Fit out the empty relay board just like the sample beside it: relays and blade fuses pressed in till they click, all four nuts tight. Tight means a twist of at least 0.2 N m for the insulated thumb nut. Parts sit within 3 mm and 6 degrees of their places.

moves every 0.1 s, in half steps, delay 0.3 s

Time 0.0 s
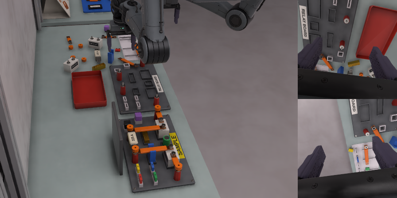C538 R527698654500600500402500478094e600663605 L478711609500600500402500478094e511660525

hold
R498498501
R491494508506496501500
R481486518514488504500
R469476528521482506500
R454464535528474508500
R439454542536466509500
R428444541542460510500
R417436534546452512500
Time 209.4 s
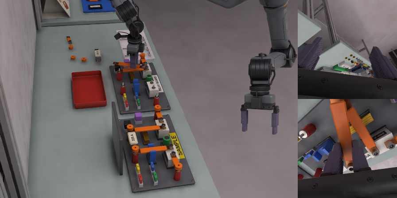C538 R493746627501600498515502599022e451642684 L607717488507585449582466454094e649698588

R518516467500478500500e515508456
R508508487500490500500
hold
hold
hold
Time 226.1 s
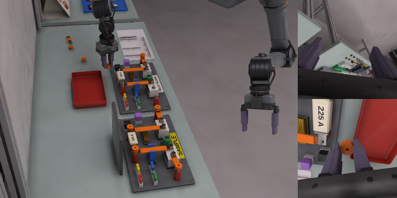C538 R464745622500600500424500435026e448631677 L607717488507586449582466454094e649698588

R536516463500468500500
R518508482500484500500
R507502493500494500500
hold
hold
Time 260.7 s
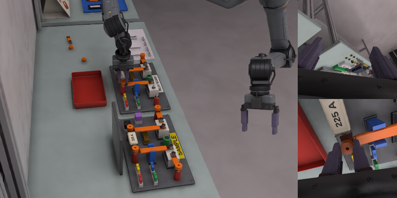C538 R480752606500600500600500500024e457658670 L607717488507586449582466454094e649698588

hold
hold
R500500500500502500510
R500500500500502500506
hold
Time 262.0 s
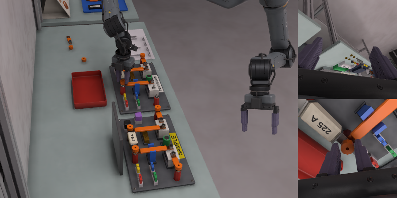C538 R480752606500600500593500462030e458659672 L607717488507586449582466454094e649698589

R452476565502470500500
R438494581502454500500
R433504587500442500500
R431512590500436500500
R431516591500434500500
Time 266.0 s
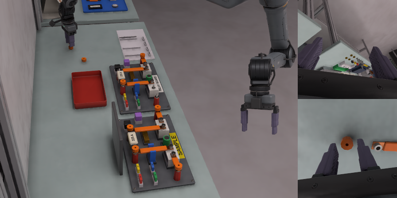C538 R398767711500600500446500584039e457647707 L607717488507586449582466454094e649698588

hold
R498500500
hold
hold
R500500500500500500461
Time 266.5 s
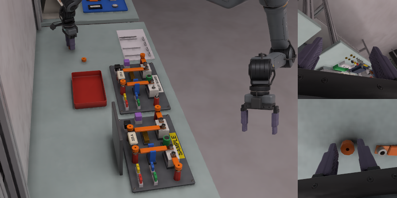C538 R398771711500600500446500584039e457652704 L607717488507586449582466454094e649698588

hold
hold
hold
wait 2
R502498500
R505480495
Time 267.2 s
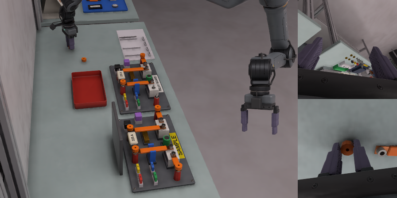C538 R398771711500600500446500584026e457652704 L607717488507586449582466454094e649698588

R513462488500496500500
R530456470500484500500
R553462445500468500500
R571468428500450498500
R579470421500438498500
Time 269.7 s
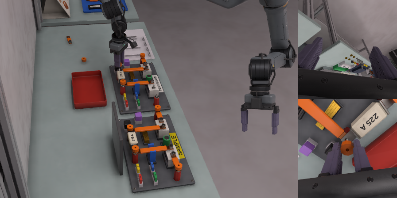C538 R473748635500600500461500408026e450635691 L607717488507586449582466454094e649698588

R500510502
R502520502
R504522499
R500518500
hold
R500502500
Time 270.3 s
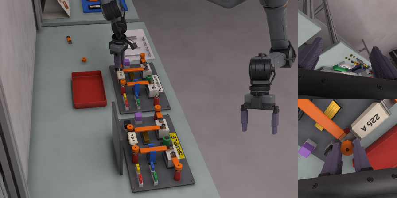C538 R473750635500600500460500408026e450636690 L607717488507586449582466454094e649698589

hold
hold
R500502500500542500500
R500502498500588500500
R500502500500604500500
R500502500500604500500
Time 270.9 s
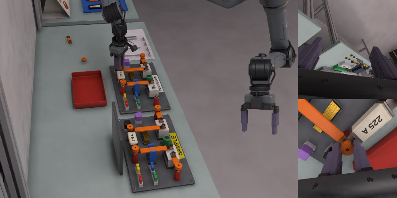C538 R473752635500600500460500408026e450637689 L607717488507586449582466454094e649698589

R500502500500604500500e503510508
R500502500500606500500
R500502500500606500500
R500502500500604500500
R500502500500604500500
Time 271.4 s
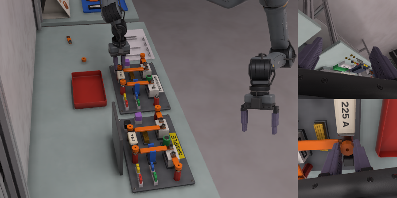C538 R473752635500600500403500475026e451641692 L607717488507586449582466454094e649698589

R500502500500604500500e505510507
R500502500500604500500
R502502500500604500500
R502502500500604500500
R502502500500604500500e503508506
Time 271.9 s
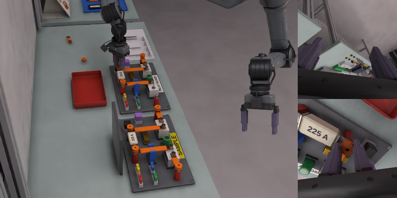C538 R473752635500600500426500568026e452644695 L607717488507586449582466454094e649698588

R502500500500604500500
R502500500500604500500
R502500500500604500500
R502500500500604498500
R502500500500604498500e503504506
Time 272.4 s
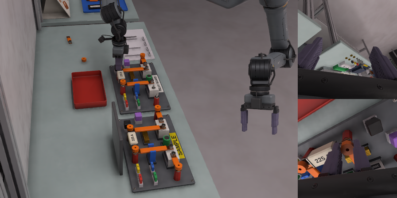C538 R473752635500600500516500599026e454647697 L607717488507586449582466454094e649698589

R502500500500604500500
R502500500500604500500
R502500498500604500500
R502500498500604500500
R502500498500604500500e502506504
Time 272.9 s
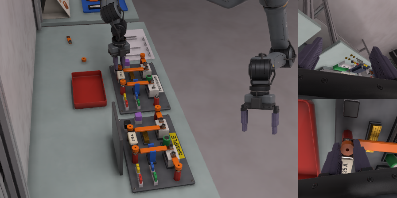C538 R473752635500600500592500540026e455650699 L607717488507586449582466454094e649698588

R502500498498604500500
R502500498498604500500
R502500498500604500500
R502500498500598498500
R500500498498562500500
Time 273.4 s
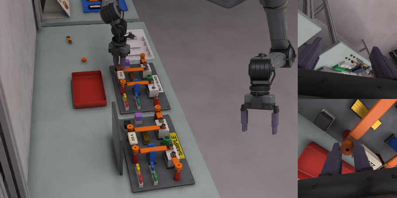C538 R473752635500600500584500445026e457652700 L607717488507586449582466454094e649698588

hold
hold
hold
hold
R500500498500500500510
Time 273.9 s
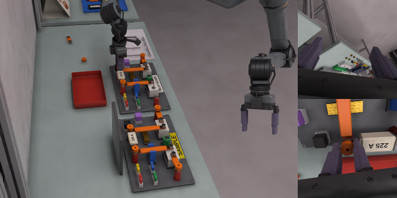C538 R473752635500600500532500405026e458655701 L607717488507586449582466454094e649698589

R500500498500500500505
hold
hold
hold
hold
hold
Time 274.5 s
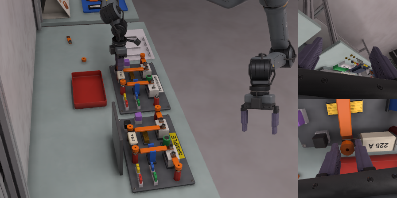C538 R473752635499600500532500405035e458655701 L607717488507586449582466454094e649698589

hold
R500500502500492500500
R500500502500456500500e496490497
R500500500500418500500
R500500500500400500500
R500500502500398500500
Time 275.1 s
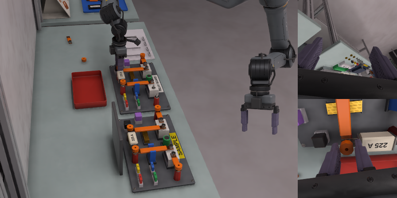C538 R473752635500600500534500406031e458655701 L607717488507586449582466454094e649698588

R500500500500398500500
R500500498500398500500e493488489
R500500498500398500500
R500500500500396500500
R500500502500396500500
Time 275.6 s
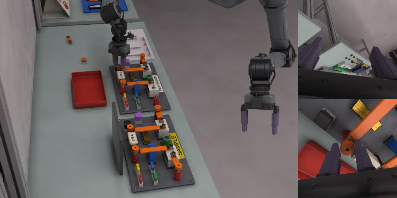C538 R473752635500600500594500467031e457652700 L607717488507586449582466454094e649698589

R500500500500398500500
R500500498500398502500e493488491
R500500500500398502500
R500498500500398500500
R504500498500396498500
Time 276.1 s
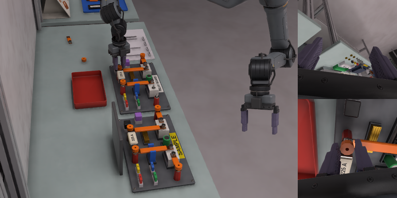C538 R473752635500600500580500560031e455649699 L607717488507586449582466454094e649698589

R504500498500396500500
R500500502500398500500e493486491
R500500502500398500500
R498500500500396500500
R502500498500396500500
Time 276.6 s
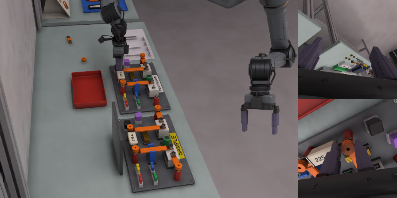C538 R473752635500600500494500600031e454647697 L607717488507586449582466454094e649698589

R504502499500398500500
R502500500500398500500e495486491
R500500502500396500500
R500500500500396500500
R500500500500398500500
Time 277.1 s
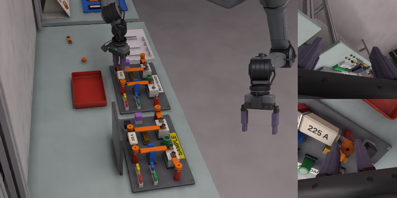C538 R473752635500600500414500551031e452644694 L607717488507586449582466454094e649698588

R500500498500398500500
R498500500500398500500e494484487
R498500500500396500500
R500500500500404500500
R502500502500442500500
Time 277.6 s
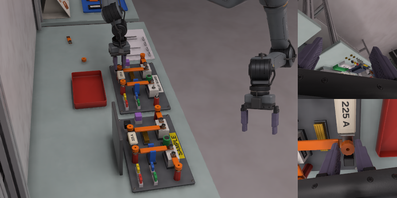C538 R473752635500600500410500457031e451641692 L607717488507586449582466454094e649698589

R502500500500480498500
hold
R500500498500500500500
R500500500500500502469
hold
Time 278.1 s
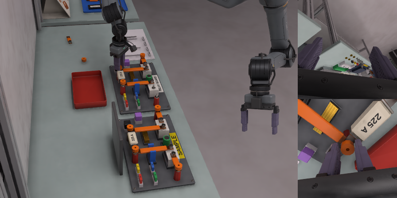C538 R473752635500600500455500410031e450638690 L607717488507586449582466454094e649698589

hold
hold
hold
hold
R500500500500508500500
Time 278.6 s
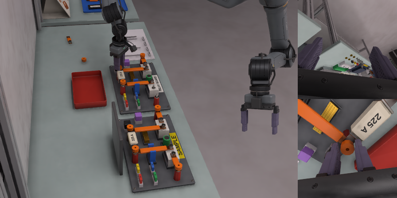C538 R473752635500600500456500410029e450638690 L607717488507586449582466454094e649698589

R500500500500544498500
R500500500500582498500
R500500500500600500500
R500500500500604500500e503508506
R500500500500604500500
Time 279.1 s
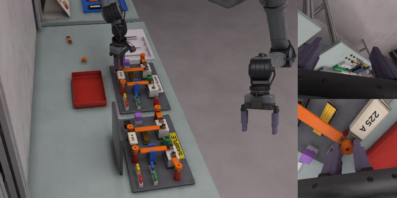C538 R473752635500600500443500418026e450639691 L607717488507586449582466454094e649698589

R500500500500602500500
R500500500500602500500
R500500500500604500500
R502500500500604500500
R502500500500604500500e503508506
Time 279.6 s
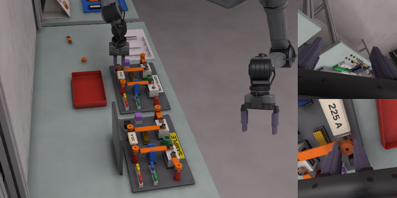C538 R473752635500600500400500500026e451642693 L607717488507586449582466454094e649698589

R502500500500604500500
R502500500500602500500
R502500500500602500500
R502500500500604500500
R502500500500604498500e503504506
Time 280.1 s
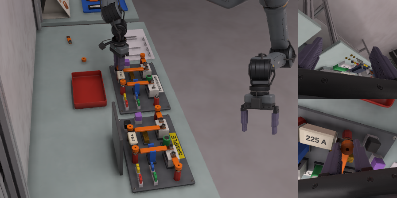C538 R473752635500600500445500584026e453645695 L607717488507586449582466454094e649698588

R502500500500604498500
R502500500500602500500
R502500500500602500500
R502500498500604500500
R502500498500604500500
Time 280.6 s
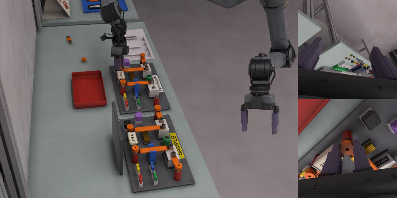C538 R473752635500600500548500588026e454648698 L607717488507586449582466454094e649698589

R502500498498604500500e503506506
R502500498498602500500
R502498498500602500500
R502498498500604500500
R500498498498604500500
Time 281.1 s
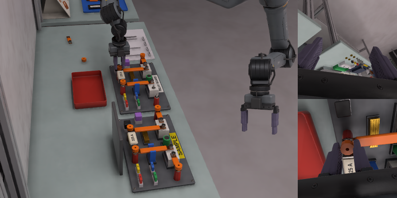C538 R473752635500600500598500518026e456651699 L607717488507586449582466454094e649698589

R500498498498602500500
R500498498500604500500e504506503
R500498498500596500500
R500498498500560500500
hold
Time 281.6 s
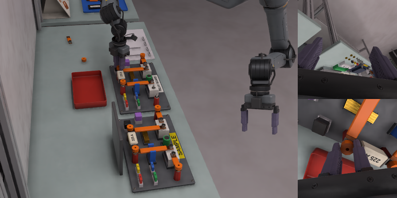C538 R473752635500600500570500428026e457654701 L607717488507586449582466454094e649698588

R500498500500504500500
hold
hold
hold
hold
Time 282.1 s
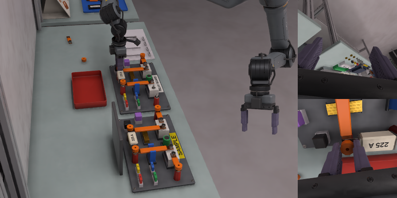C538 R473752635500600500530500405026e458655701 L607717488507586449582466454094e649698589

hold
R500496498
hold
hold
R500496498500500500510
R500496498500500500505
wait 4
R500502502500476500500
R500500502500434500500
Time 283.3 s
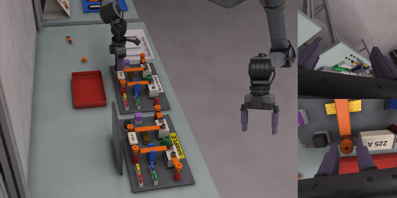C538 R473752635500600500530500404031e458654701 L607717488507586449582466454094e649698589

R500500502500406500500e491486495
R500500500500398500500
R500500500500398500500
R502500500500398500500
R500500500500398500500
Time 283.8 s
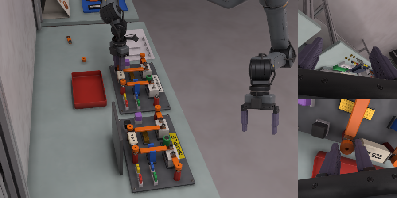C538 R473752635500600500573500432031e457653700 L607717488507586449582466454094e649698589

R500500500500396500500
R500500500500396500500e493486493
R500500500500398500500
R500500500500398500500
R500500502500396500500
